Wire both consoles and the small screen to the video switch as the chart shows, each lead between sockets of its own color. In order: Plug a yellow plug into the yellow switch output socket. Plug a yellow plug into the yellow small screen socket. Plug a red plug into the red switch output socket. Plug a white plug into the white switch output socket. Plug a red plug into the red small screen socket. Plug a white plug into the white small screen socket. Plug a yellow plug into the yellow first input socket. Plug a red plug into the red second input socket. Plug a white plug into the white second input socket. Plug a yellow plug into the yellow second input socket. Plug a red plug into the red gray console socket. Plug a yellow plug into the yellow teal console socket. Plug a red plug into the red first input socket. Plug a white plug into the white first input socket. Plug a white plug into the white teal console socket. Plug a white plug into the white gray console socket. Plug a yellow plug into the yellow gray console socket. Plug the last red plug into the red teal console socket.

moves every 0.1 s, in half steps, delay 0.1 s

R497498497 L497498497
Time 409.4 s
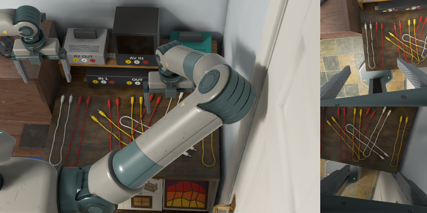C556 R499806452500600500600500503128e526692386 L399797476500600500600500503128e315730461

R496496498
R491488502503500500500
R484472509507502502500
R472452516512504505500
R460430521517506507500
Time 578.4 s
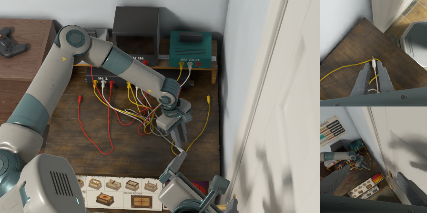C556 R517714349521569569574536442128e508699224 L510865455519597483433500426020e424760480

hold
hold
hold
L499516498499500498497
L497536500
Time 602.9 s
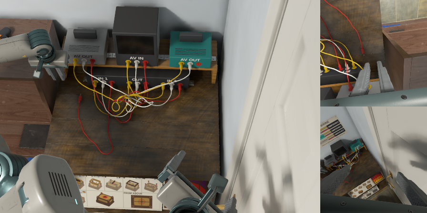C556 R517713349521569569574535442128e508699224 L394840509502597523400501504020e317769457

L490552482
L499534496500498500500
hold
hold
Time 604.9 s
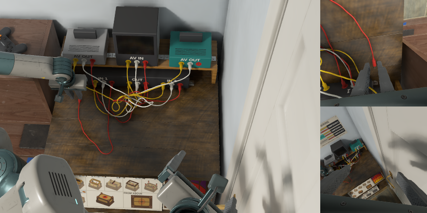C556 R517714350521569569574535442128e508699224 L408865507501597526400500503020e332768468

Re500500500 L501530526e514516509
L500550534
L501562531
L500560521
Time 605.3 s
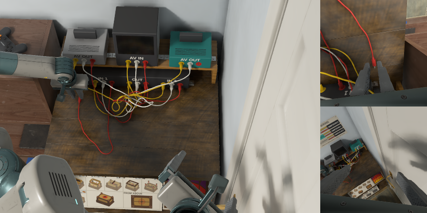C556 R517714350521569569574536442128e508699224 L408871511501597526400500503020e334770469

L501552510
L500532500
hold
hold
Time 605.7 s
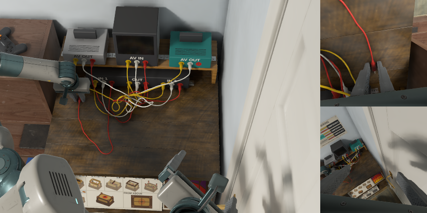C556 R517714350521569569574535442128e508699224 L408879514501597526400500503020e337773472

hold
hold
L500498497500500500480
hold
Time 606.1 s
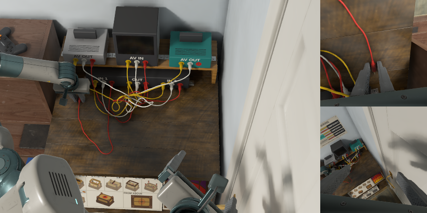C556 R517714350521569569574535442128e508699224 L408879514501597526400500503011e337773472

hold
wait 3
L499476493
L499452487
L500422479
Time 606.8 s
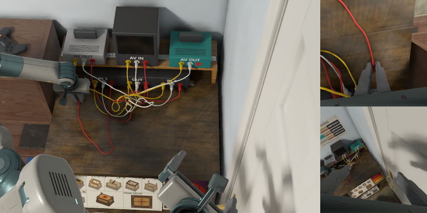C556 R517714350521569569574535442128e508699224 L408879513501597526400500503011e337773471

L500404473
L498386467
L500376466499500498500
L507370465
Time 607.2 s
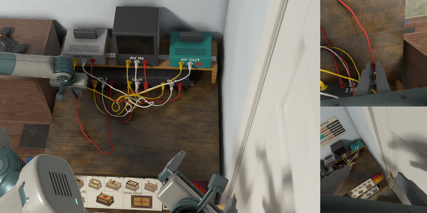C556 R517714350521569569574535442128e508699224 L408865510501596526400500504011e331771468

Re500500500 L522374468500500497500e491472492
L557398480
L591428495
L620460507499500498500
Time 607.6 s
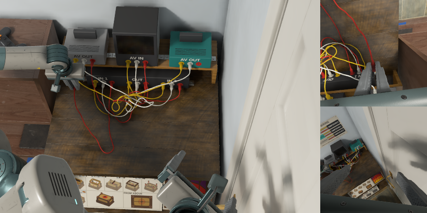C556 R517714349521569569574535442128e508699224 L411845505503596527400502503011e328767466

L632482515
L636494517500500497500
L636496517e630474552
L636496517502502496500e630474543
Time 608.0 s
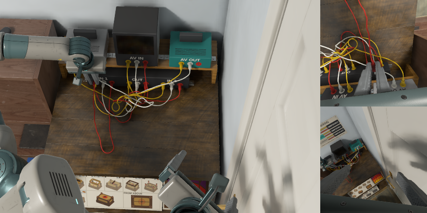C556 R517714350521569569573535442128e508699224 L435840508503597525400502503011e352760478

L635496518
L636496520502500496500
L636496520502500496500
L636498520
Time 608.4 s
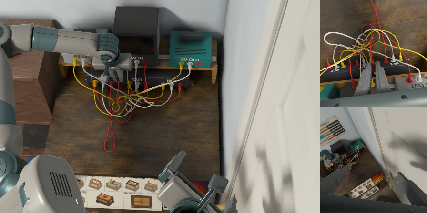C556 R517714349521569569574535442128e508699224 L457840511505597526400504504011e374757484

L636498520
L636498520502500496500
L636496517e632502497
L635498518502500496500e634502490
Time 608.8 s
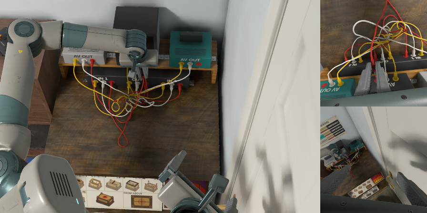C556 R517714350521569569573535442128e508700224 L480840515506597525400505504011e396758485

L636496520502502496500
L635496521502502496500
L635496521
L635498521502500496500
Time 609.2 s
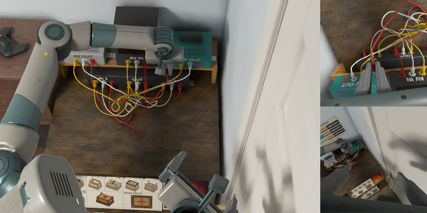C556 R517714349521569569573535442128e508699224 L500840518507597525400506504011e413759483

L630502522
L608524523502500496500
L578546525
L542554530
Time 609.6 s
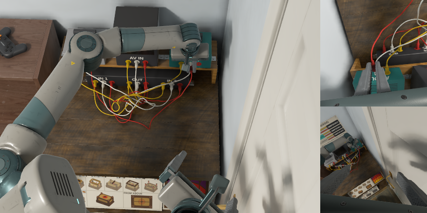C556 R517714349521569569573536442128e508699224 L522841521508597525400507504011e437764475

L519544531
L503526524503500497500
L497510515
hold
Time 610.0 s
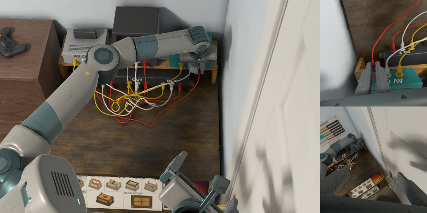C556 R517714349521569569573536442128e508700224 L528849526509596525400508504011e446771471

L495498504
L495498504
L498500504
L497500505
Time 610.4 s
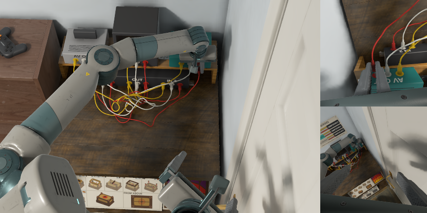C556 R517714349521569569574536442128e508700224 L528849527510596526400509504011e446772470

L498498507
L496496511
L496496511
hold
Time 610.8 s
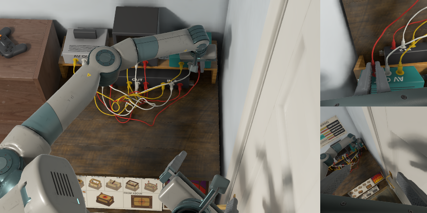C556 R517714349521569569573536442128e508700224 L528849528510596526400509504011e447772470

L496498511
hold
hold
hold
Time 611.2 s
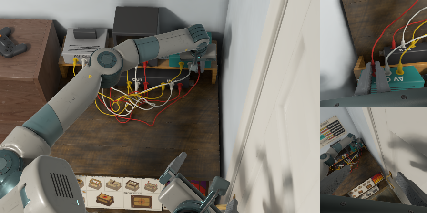C556 R517714349521569570573536442128e508699224 L528849528509596525400508504011e449773469

L497498500
L496498493
L495498491
L493498492
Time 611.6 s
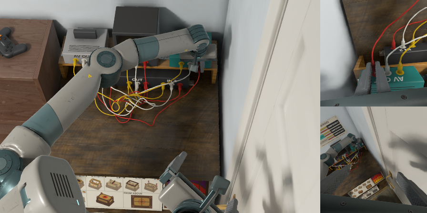C556 R517714349521569569574536442128e508699224 L528849528509596526400509504011e447772470

L493496498
L494496502
L497496508
L499498511
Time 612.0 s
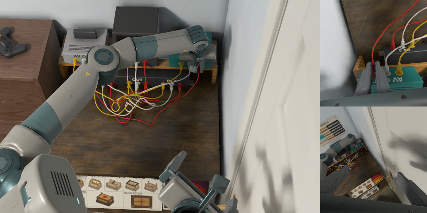C556 R517714349521569569574536442128e508700224 L527849528510596526400509504011e446772471

L498500510
L498498507
hold
hold
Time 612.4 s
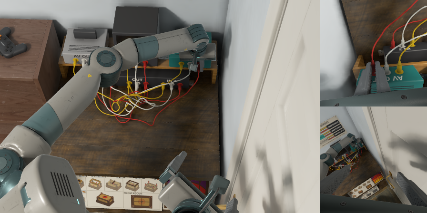C556 R517714349521569569574536442128e508700224 L527849529509596526400509504011e448773469

hold
L501496513
L501496523
L501496528
L501496528
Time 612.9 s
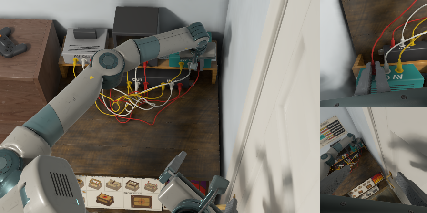C556 R517714349521569569574536442128e508699224 L528849530509597525400508504011e450773468

L501498526
L501498520
L501498504
L500498494
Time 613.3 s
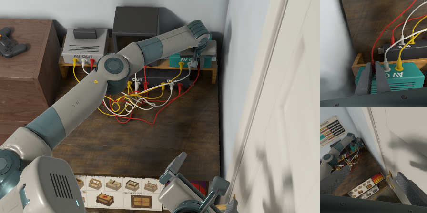C556 R517714349521569570573536442128e508699224 L528849532509597524400508504011e454775465

L499496493
L499496493
L499496493
hold
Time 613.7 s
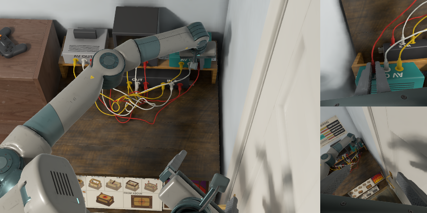C556 R517714350521569569574536442128e508699224 L528849532509596526400508504011e450773468

hold
hold
L499496496500502500510
L500496497499502498509
hold
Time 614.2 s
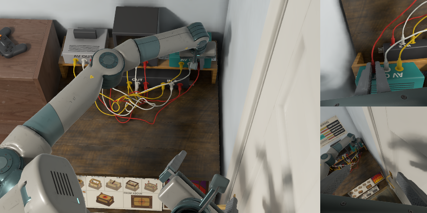C556 R517714349521569569574536442128e508700224 L528849532509596526400509504020e450773468

hold
L497498500500500500500
hold
hold
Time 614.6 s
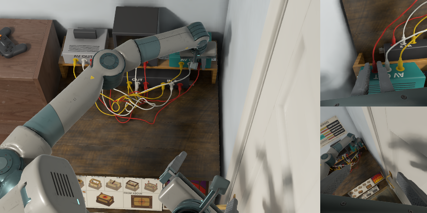C556 R517714349521569569573536442128e508700224 L528849531510596526401509505020e450773468

L496498498
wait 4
L494498500
L493498501
hold
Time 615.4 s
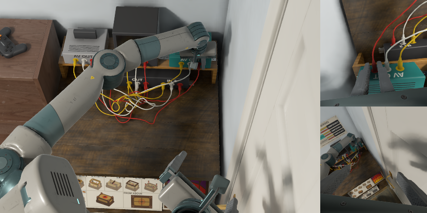C556 R517714349521569569574536442128e508700224 L528849532510596526400509505020e450773468

L494498500
hold
hold
L493478492
L488458486
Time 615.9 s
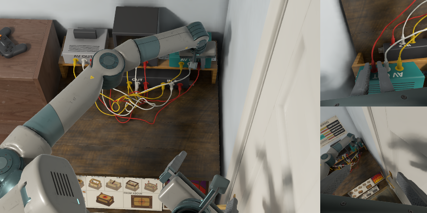C556 R517714349521569569573536442128e508700224 L528849532510596526400509505020e450773468

L473438478
L454436471
L423442466
L398452462
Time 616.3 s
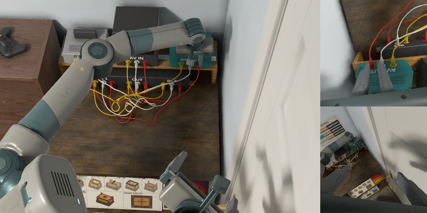C556 R517714349521569569574536442128e508700224 L523840529510596527401509505020e442767473

L381460458
L377462456e364454539
L374466453497500503500
L376468451497500505500
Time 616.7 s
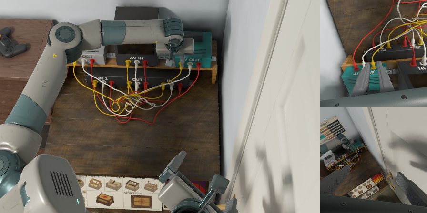C556 R517714349521569569574536442128e508700224 L505833522510596527401509505020e419758481

L376472449495500510500
L378474447496500511500
L383478451496500511500
L393482456496500511500
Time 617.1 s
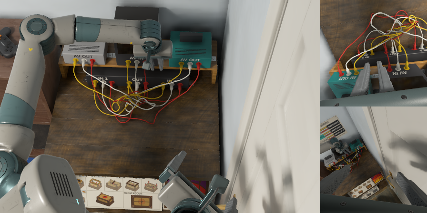C556 R517714349521569569574536442128e508700224 L485829514506596526400505505020e399753484

L413484464495500510500
L435488471e458486497
L463492482e479488497
Le493492498
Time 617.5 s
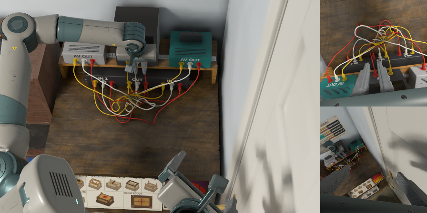C556 R517714349521569569574536442128e508699224 L471826508502597525400501505020e385750484

L493498495
hold
hold
hold
hold
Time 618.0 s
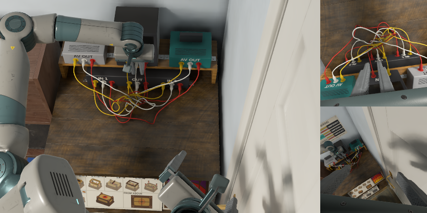C556 R517714349521569569574536442128e508700224 L470826508502597524400501505020e385750484

hold
L500498497
L503498497
hold
L500498497
hold
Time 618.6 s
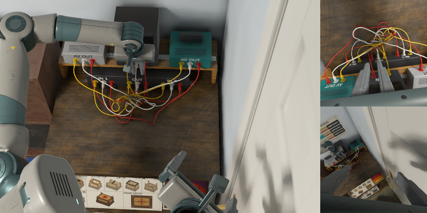C556 R517714349521569569574536442128e508700224 L471826508502597524400500505020e385750484

hold
hold
hold
hold
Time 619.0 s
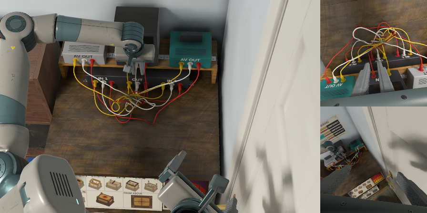C556 R517714349521569569574536442128e508700224 L470826508502597524400500505020e385750484

hold
hold
hold
hold
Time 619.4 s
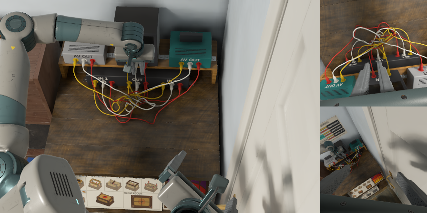C556 R517714349521569569574536442128e508700224 L470826508502597524400500505020e385750484

done
